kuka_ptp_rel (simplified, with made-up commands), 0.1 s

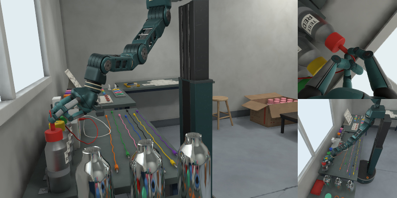R joints -49 51 41 -12 -73 32, 604 474 241, 84 29 -46, 43 15 89, 16, tips 0 30 106, 8 5 151, -9 5 151. Torso joints 763. Base. Camera 497 1277 447, -25 -95 -20, -96 26 -5

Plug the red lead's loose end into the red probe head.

PTP_REL {A1 0.09, A2 0.44, A3 -0.90, A4 0.01, A5 0.47, A6 0.01}
GRIP(20.0)
